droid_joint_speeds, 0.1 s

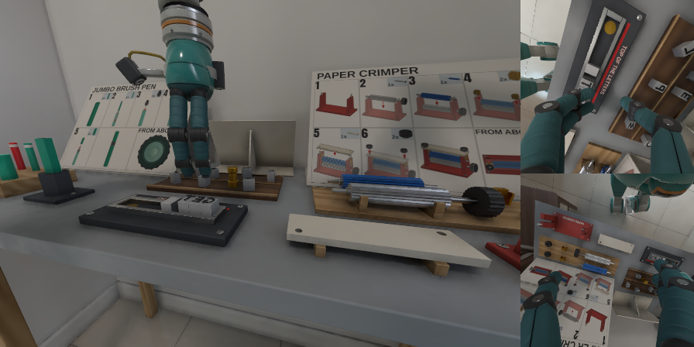R joints 7 138 68 108 -36 102 154, 321 -187 1123, 0 0 -100, 0 100 0, 126, tips 0 -75 146, 12 74 147, -12 74 147. L joints 123 52 -78 110 100 -88 -93, 447 45 876, 0 0 -100, 100 3 0, 36, tips 0 27 145, 12 -25 146, -12 -26 147. Torso joints 356. Base. Camera 184 -12 926, 96 -12 -26, -13 -99 0

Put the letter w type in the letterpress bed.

[-0.02, -0.01, -0.01, 0.03, -0.01, -0.02, 0.00, 0.00, 0.000, 0.000, 0.000, 0.000, 0.000, 0.000, 0.000, 0.000, 0.000, 0.09, -0.29, -0.15, -0.45, 0.02, 0.07, 1.71, 0.71, 0.000, 0.000, 0.000, 0.000, 0.000, 0.000, 0.000, 0.000, 0.000, 0.008, 0.000, 0.000, 0.00]
